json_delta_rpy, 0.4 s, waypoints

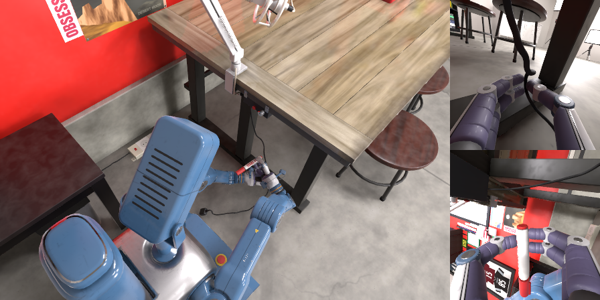R 615 92 405, 14 92 37, 25 33 -91, 11, tips 0 -17 131, 12 11 130, -12 10 130. L 757 65 88, 73 -68 -6, -66 -73 16, 2, tips 0 11 146, 12 -10 148, -12 -7 148. Camera -26 -311 1491, 43 40 -81, 71 -70 3

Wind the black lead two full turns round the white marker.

{"right": {"position": {"x": 0.0, "y": 0.1, "z": 0.0}, "grip": 0.00, "thumb": {"thumb_x": 0.0, "thumb_y": 24.2, "thumb_z": -17.3}, "index": {"index_x": 0.0, "index_y": -18.0, "index_z": -11.1}, "middle": {"middle_x": 0.0, "middle_y": -17.0, "middle_z": -9.9}}, "left": {"position": {"x": 0.1, "y": 0.0, "z": 0.1}, "grip": 0.00, "thumb": {"thumb_x": 0.0, "thumb_y": -2.0, "thumb_z": -1.0}, "index": {"index_x": 0.0, "index_y": 9.5, "index_z": -1.6}, "middle": {"middle_x": 0.0, "middle_y": 6.5, "middle_z": -1.5}}}
